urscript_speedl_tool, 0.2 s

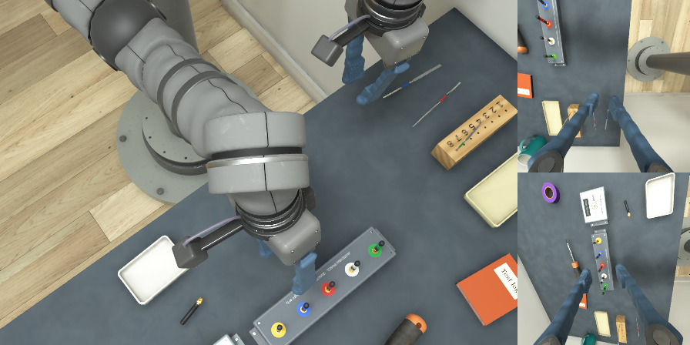R 33 619 125, 14 98 -16, -62 22 75, 50. L 144 605 375, 0 100 0, -48 0 88, 22. Camera 821, 0 93 37, 100 0 0

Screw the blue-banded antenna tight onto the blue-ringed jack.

halt
